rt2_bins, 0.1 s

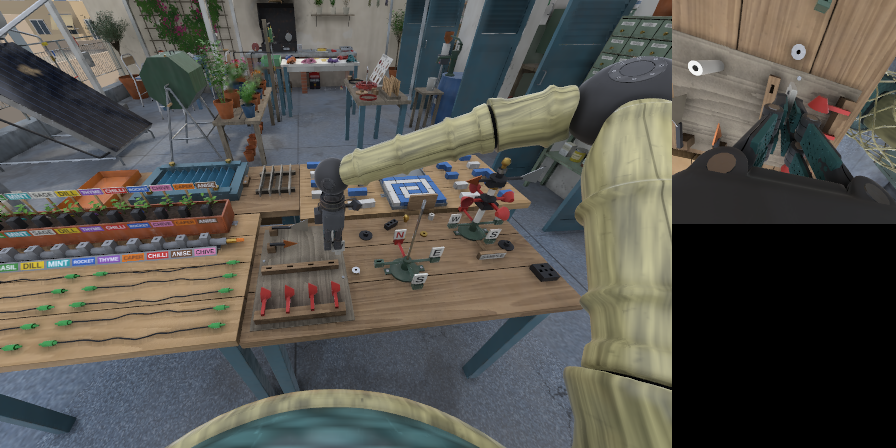R 646 14 145, 1 1 -100, -99 -12 -1, 5. Base. Camera 134 0 676, 75 0 -66, 1 -100 0

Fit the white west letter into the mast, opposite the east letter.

0 127 106 125 128 128 128 255 128 128 128
